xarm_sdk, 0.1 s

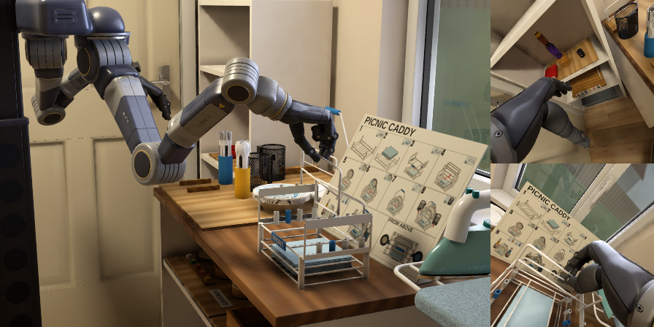R 344 -679 234, 33 -7 -94, 91 -23 34, 0, tips 16 38 124, 24 54 125, 7 52 125, -10 43 56, -22 41 51. L 405 220 177, 0 0 -100, -100 0 0, 96, tips 15 12 123, 21 -106 124, 4 -106 125, -13 -107 122, -28 -104 102. Base. Camera -526 -1711 530, 54 81 -23, 83 -55 0
right.set_servo_cartesian([344.3, -678.9, 234.2, 160.0, -0.7, 76.3])
right.set_gripper_position(4)
right.move_thumb(15.6, 37.6, 123.8)
right.move_index(23.6, 53.9, 125.1)
right.move_middle(6.6, 52.3, 124.9)
right.move_ring(-10.1, 43.1, 55.9)
right.move_little(-21.8, 41.4, 51.3)
left.set_servo_cartesian([404.6, 219.9, 176.8, 179.9, 0.0, -90.0])
left.set_gripper_position(850)
left.move_thumb(15.0, 12.0, 123.1)
left.move_index(21.1, -105.7, 124.2)
left.move_middle(4.0, -106.2, 125.3)
left.move_ring(-12.6, -106.9, 121.5)
left.move_little(-28.2, -104.4, 102.2)
base.move(0.0, 0.0, 0.0)

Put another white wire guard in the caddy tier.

right.set_servo_cartesian([343.4, -681.1, 205.1, 160.0, -0.4, 76.1])
right.set_gripper_position(0)
right.move_thumb(15.7, 47.8, 120.1)
right.move_index(22.2, 49.8, 123.9)
right.move_middle(5.3, 46.5, 122.5)
right.move_ring(-10.2, 43.4, 55.6)
right.move_little(-21.0, 40.6, 52.1)
left.set_servo_cartesian([404.6, 220.2, 176.8, 179.9, 0.0, -90.0])
base.move(-0.3, 0.1, 0.0)
